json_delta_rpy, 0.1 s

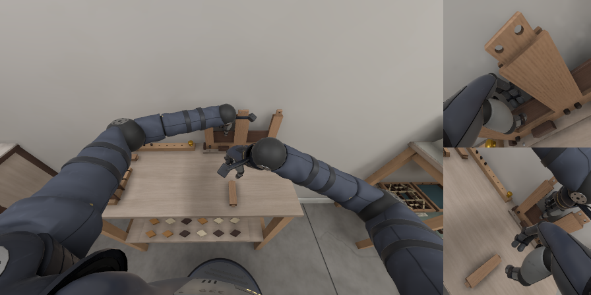R 434 35 172, 0 0 -100, 79 61 0, 34, tips 15 23 124, 23 72 125, 6 71 126, -10 40 66, -21 39 60. L 683 114 129, 9 7 -99, -97 -22 -10, 16, tips 15 -32 124, 24 -63 125, 6 -63 126, -10 -40 66, -21 -39 59. Base. Head 12 47. Camera 129 17 617, 67 14 -73, 21 -98 0

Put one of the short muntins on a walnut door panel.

{"right": {"position": {"x": 4.4, "y": -3.0, "z": 1.0}, "rotation": {"roll": 0.2, "pitch": 1.6, "yaw": -2.5}}, "left": {"position": {"x": -12.7, "y": -2.5, "z": 11.0}}}
